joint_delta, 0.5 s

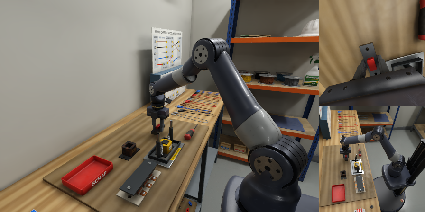R joints 27 48 68 0 64 -115, 539 -247 53, 0 0 -100, -100 4 0, 34. Torso joints 480. Base. Camera 194 477 489, 39 -85 -36, -91 -42 -1

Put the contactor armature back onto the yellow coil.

R395368606500526605466 B500500500
